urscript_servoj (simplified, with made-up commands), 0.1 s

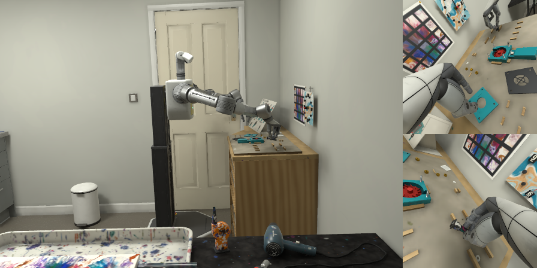R joints 60 60 -73 106 61 -42 33, 677 -187 963, -4 6 -100, 81 59 0, 5, tips 17 41 134, 27 62 136, 8 62 135, -11 46 61. L joints 34 74 -43 136 53 -60 37, 537 252 1023, 0 0 -100, -83 55 0, 12, tips 15 -30 134, 16 -71 135, 7 -47 80, -11 -44 72. Torso joints 796. Base. Camera 313 -2492 1437, -5 98 -18, 100 4 -4
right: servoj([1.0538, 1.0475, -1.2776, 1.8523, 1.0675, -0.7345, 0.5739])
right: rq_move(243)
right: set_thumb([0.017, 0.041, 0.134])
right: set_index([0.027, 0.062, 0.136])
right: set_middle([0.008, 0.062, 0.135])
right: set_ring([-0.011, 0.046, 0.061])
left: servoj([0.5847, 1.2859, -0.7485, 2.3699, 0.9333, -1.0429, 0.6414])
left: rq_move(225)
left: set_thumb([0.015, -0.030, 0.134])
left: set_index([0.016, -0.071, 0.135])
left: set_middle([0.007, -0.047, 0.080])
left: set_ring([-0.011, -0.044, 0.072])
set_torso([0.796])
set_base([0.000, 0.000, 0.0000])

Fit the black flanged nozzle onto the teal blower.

right: servoj([1.1292, 1.0134, -1.2957, 1.8298, 1.2360, -0.7261, 0.3575])
right: rq_move(255)
right: set_thumb([0.021, 0.074, 0.117])
right: set_index([0.022, 0.044, 0.128])
right: set_middle([0.006, 0.047, 0.127])
left: servoj([0.5850, 1.2852, -0.7489, 2.3674, 0.9344, -1.0420, 0.6396])
left: rq_move(224)
left: set_thumb([0.015, -0.031, 0.134])
left: set_ring([-0.011, -0.044, 0.071])
set_base([0.000, 0.000, 0.0002])
